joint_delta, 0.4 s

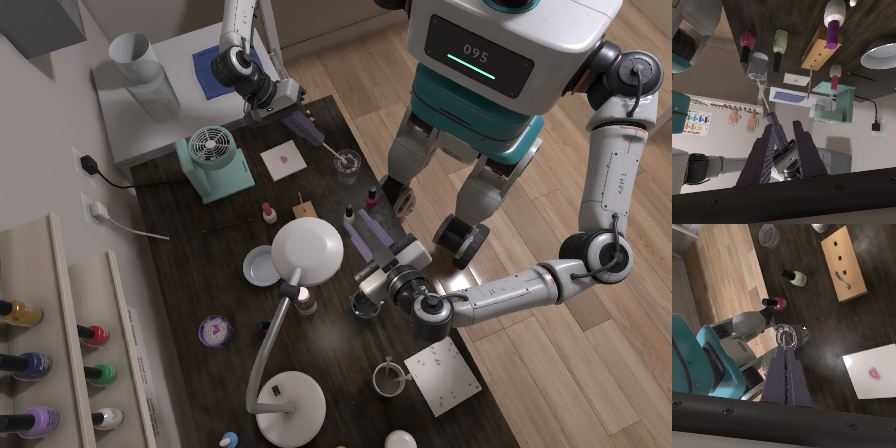R joints 90 72 -91 109 -56 85 5, 343 -236 179, -29 49 -82, 42 -71 -57, 1. L joints 71 25 -70 66 -44 80 115, 476 -23 224, -39 -84 -39, 92 -30 -27, 27. Torso joints 325. Base. Camera 755 174 994, -30 -27 -91, -61 79 -4

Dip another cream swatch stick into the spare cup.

R473499490501482471489499 L516546455805280195537493 B500500500
